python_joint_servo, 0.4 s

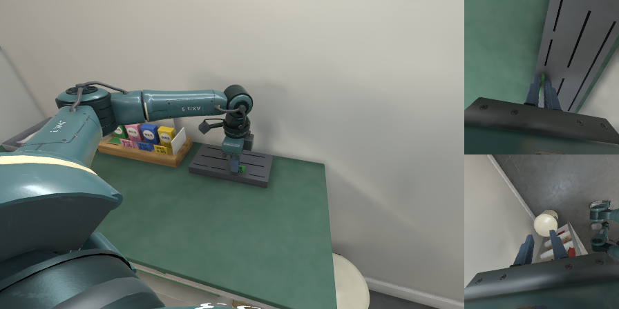R joints 84 57 -71 115 -99 102 147, 445 -263 184, 20 -8 -98, -98 3 -20, 32. L joints 78 57 -85 95 -97 86 149, 478 312 53, 0 1 -100, 94 35 0, 11. Torso joints 348. Base. Head 36 40. Camera 98 50 485, 62 45 -64, 59 -81 0
right.servo_j([1.471, 1.003, -1.233, 2.010, -1.727, 1.782, 2.561])
right.gripper.move(0.032)
left.servo_j([1.366, 0.999, -1.487, 1.665, -1.695, 1.498, 2.592])
left.gripper.move(0.011)
torso.move(0.348)
base.move(0.000, 0.000, 0.000)
head.move(0.626, 0.700)

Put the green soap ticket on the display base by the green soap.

left.servo_j([1.366, 0.996, -1.487, 1.663, -1.695, 1.499, 2.593])
left.gripper.move(0.002)
head.move(0.624, 0.700)
